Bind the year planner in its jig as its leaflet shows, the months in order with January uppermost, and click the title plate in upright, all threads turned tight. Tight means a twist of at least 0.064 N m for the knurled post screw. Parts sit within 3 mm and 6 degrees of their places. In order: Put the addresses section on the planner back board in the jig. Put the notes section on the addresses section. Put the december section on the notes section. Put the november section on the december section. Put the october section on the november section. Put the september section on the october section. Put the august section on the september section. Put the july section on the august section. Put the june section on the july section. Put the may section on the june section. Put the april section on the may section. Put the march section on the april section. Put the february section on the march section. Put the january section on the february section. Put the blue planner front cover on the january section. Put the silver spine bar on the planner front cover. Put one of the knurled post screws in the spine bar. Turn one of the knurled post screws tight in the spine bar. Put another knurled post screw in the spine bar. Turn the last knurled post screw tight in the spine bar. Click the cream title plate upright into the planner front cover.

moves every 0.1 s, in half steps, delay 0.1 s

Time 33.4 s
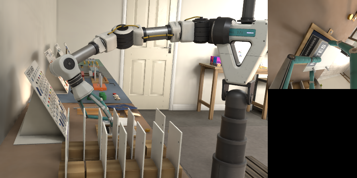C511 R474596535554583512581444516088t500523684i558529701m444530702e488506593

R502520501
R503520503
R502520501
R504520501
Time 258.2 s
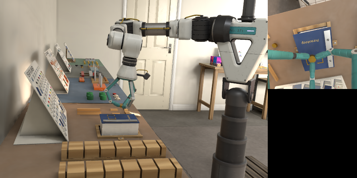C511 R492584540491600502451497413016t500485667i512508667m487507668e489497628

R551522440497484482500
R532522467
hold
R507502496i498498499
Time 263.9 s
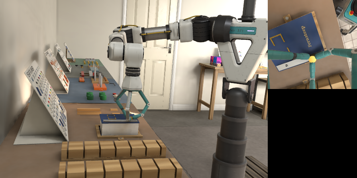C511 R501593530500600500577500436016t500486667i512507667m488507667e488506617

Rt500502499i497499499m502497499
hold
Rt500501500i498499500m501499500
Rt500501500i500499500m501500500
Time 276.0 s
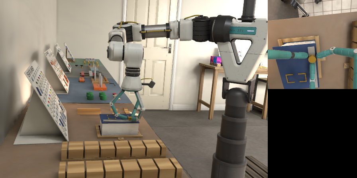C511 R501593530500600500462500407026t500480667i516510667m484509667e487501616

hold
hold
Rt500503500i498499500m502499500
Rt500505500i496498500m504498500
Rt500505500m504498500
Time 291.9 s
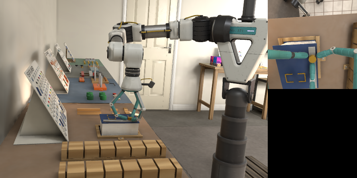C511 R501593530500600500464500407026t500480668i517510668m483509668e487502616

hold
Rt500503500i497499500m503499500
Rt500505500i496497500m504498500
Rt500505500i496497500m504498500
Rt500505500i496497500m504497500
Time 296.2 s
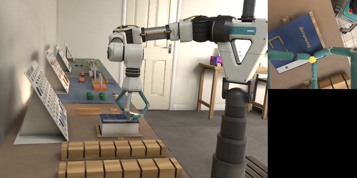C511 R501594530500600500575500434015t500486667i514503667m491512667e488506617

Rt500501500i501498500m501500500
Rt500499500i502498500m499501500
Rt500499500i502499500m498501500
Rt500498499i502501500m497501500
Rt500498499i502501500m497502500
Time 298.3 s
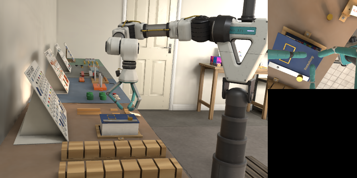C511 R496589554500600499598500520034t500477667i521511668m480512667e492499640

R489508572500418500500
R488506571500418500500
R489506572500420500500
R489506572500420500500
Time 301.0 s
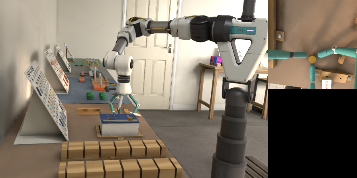C511 R490610585500600500514500599031t500478667i519511667m481511667e503492661

Rt500504500i496498500m504497500
Rt500504500i496497500m504498500
Rt500504500i496497500m504498500
Rt500504500i496498500m504498500
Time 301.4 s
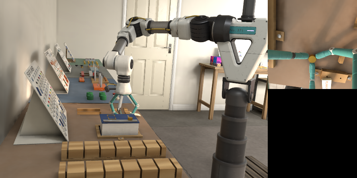C511 R490610585500600500514500599019t500483667i514508667m486508667e503492661

Rt500500501i499500500m501500500
Rt500502499i497498498m503498498
Rt500503498i495497497m504497497
Rt500504497
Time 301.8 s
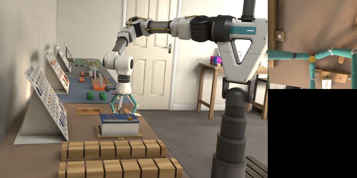C511 R490610585500600500514500599017t500485667i513507668m487507667e503492661

R502490501t500504498m505497498
R502476501
R502454499
R504436499
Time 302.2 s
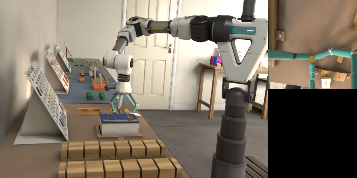C511 R490608585500600500514500599016t500485667i512507667m488507667e503492662

R504424499
R504420499
R503416497500496500500
R502418493502490499500
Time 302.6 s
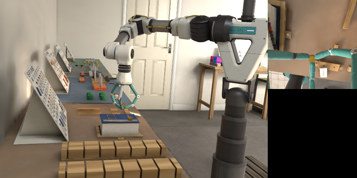C511 R490596584500600499514501599016t500485667i512507667m488507667e506489665

R499430477502470499500
R496448459500448500500
R493470444500428500500
R493484437500420500500
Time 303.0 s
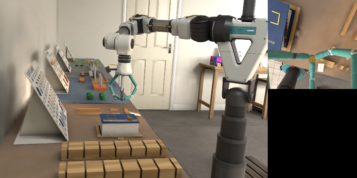C511 R490585580500600500495500600016t500485667i512507667m488507667e506488665

R495492435500416500500
R492496433500414500500
R492498433500414500500
R492498433500414500500
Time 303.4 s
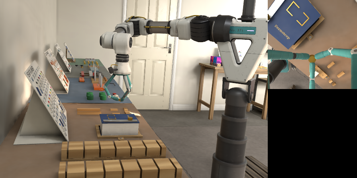C511 R488584569500600500449500586016t500485667i512507667m488507667e500492657

R495496435500414500500
R495496435498414501500
R495496435499414502500
R494496433499414502500
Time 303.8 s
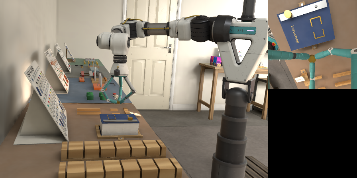C511 R486584559500600500414500551016t500485667i512507667m488507667e495496647

R492496433499414502500e479512439
R492496433500414500500e481512437
R493496435500414500500e482506441
R495496435500414500500e484510436
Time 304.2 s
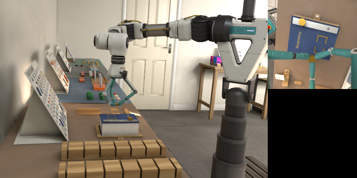C511 R484584547500600500400500504016t500485667i512507667m488507667e491499637

R493496435501414502500
R495496435501414502500
R495498435500414500500
R493500435498416501500
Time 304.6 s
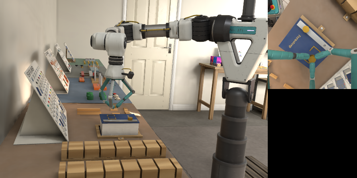C511 R483584536500600500410500456016t500485667i512507667m488507667e489500626

R493512444498426501500
R496522453499440502500
R499522471501460502500
hold
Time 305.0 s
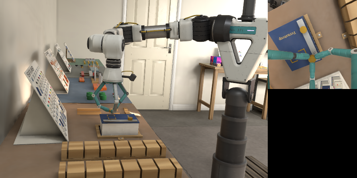C511 R481586527500600500435500424016t500485667i512507667m488507667e487503616

hold
hold
hold
R502504501
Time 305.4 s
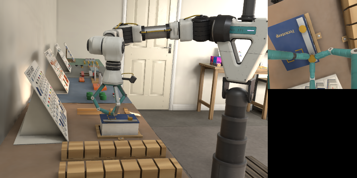C511 R481588526499600500440500420016t500485667i512507667m488507667e487504614

R502512501499500498500
R500518500
R500520500
R502516499
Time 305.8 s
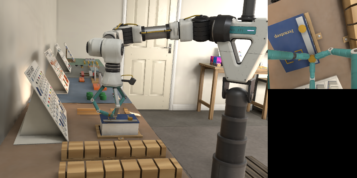C511 R481590526500600500440500420016t500485667i512507667m488507667e488504614

R504512501
R504506501
R502504499
R502502499
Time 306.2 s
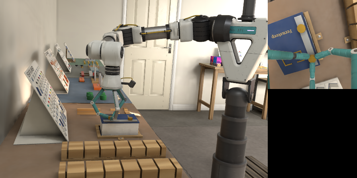C511 R481592526500600500440500420016t500485667i512507667m488507667e488505614

R502502499
R502500501
hold
hold
R502500501500546500500
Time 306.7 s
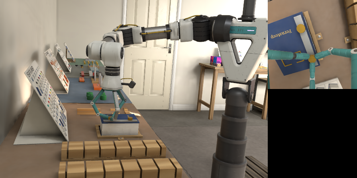C511 R481593526500600500440500420016t500485667i512507667m488507667e488505614

R502500501500594500500
R502500501500628500500e499498504
R502500501500640500500
R502500501500644500500
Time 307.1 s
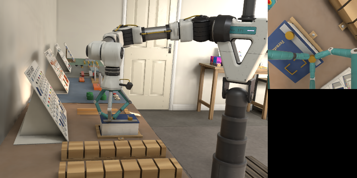C511 R481593526500600500409500458016t500485667i512506667m488507667e488506614

R502500501500646500500
R502500501500646500500
R502500499502646499500
R502500499502648499500
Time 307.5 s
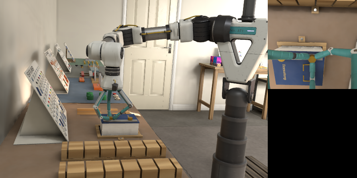C511 R481593526500600499408500539016t500485667i512506667m488507667e488506614

R502500499500648500500
R502498499500646500500e501502502
R502498499500646500500
R502498499502646499500
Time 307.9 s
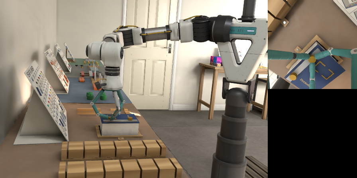C511 R481593526500600499467501594016t500485667i512507667m488507667e488507614

R502500499502638499500
R502500499500600500500
R502498499500556500500
hold
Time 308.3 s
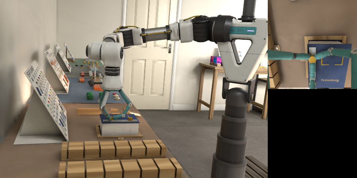C511 R481593526500600499536501593016t500486666i512507667m488508667e488507614

hold
hold
hold
R502498499500546500500
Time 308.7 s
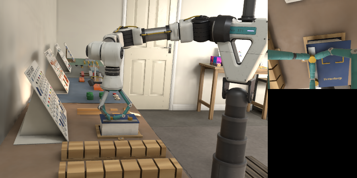C511 R481593526500600499541501591016t500486666i512507667m488508667e488507614

R502498499502592499500
R502498499502626499500e499500498
R502500499502640499500
R502498499502644499500
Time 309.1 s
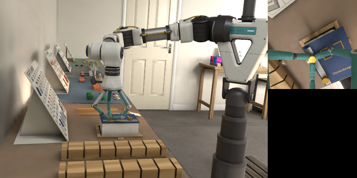C511 R481593526500600499580500560016t500486666i512507667m488508667e488508614

R502498499502646499500
R502498499502646499500
R502498501500646500500m505496497
R502498501500646500500
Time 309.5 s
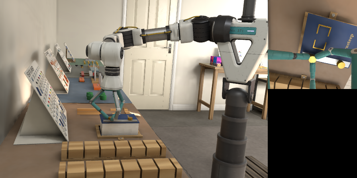C511 R481593526500600500598499482016t500486666i513507667m488508667e488508614

R502498501500638500500
R502498499502598499500e500498500
R502498499502554499500
hold
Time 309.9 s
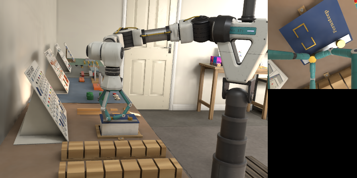C511 R481593526500600500563499423016t500486667i513507667m488508667e488509614

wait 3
Rt500501500i497499500m502498499
Rt500501500i499500500m501500500
Rt500499500i501500500m499500500
Rt500498500i501501500m498501500
Rt500497500i502501500m498501500
Rt500497500i502502500m497501500
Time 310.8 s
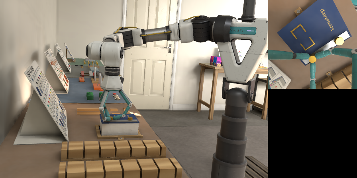C511 R481593526500600500559500419019t500484667i514508668m487508667e488509614

Rm498501500
Ri502501500m498501500
R504498501498476501500
R504498501498436501500
R502496501498398501500
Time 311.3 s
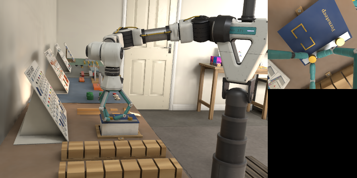C511 R481593526500600500565499424025t500481667i517509668m484510667e488509614

R502496501500376500500
R502496501500368500500
R504498501500366500500
R504498501498366501500
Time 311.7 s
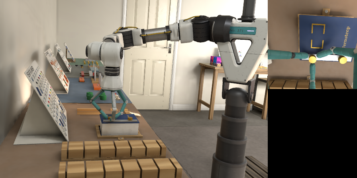C511 R481593526501600500598499482025t500481667i517509668m484510667e488508614

R502496499498366501500
R502496499498364501500e499492502
R502496499498364501500
R502498501499364502500
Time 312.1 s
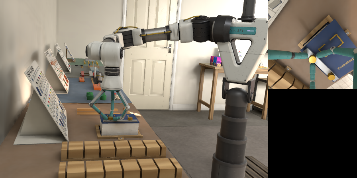C511 R481593526501600499583500556025t500481667i517509668m484510667e488508614

R502498501499366502500
R502496501498366501500
R504496501500364500500
R502496501500364500500
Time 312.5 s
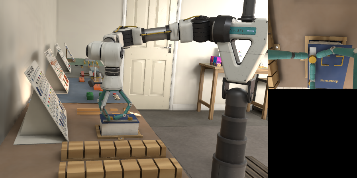C511 R481593526501600499519501598025t500481667i517509668m484510667e488507614

R504498501500364500500
R502498501498366501500e499490502
R502498501498366501500
R502496501498366501500
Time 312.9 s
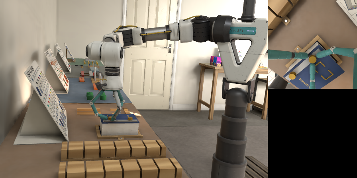C511 R481593526501600500445501583025t500481667i517509668m484510667e488507614

R504496501498364501500
R504496499498364501500
R502496501500364500500
R502496501500366500500
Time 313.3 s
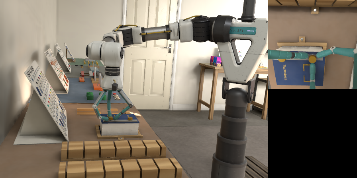C511 R481593526501600499402501521025t500481667i517509668m484510667e488506614

R502498501500366500500
R504498499498364501500
R504498499498364501500
R502496499498388501500
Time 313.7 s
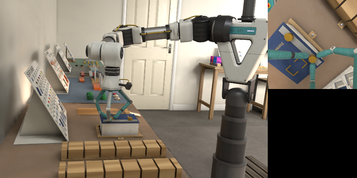C511 R481593526501600500416500446025t500481667i517509668m484510667e488506614

R502496501500430500500
hold
hold
hold
